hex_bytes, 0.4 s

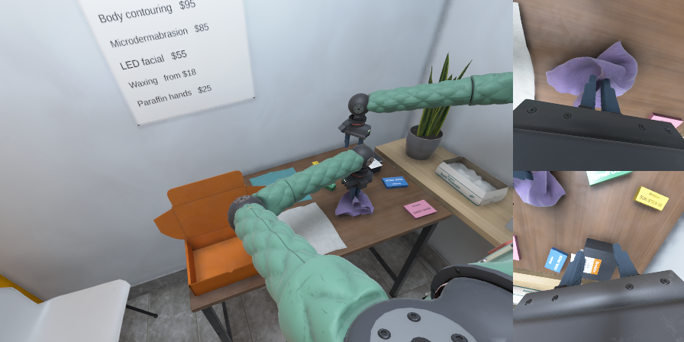R 364 674 921, 0 100 0, -70 0 72, 48. L 329 791 734, 1 100 0, 95 0 30, 10. Base. Camera 856, -7 64 77, 99 12 0

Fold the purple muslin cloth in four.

80080080080080080090297B7FD8B1800800800F42800800800
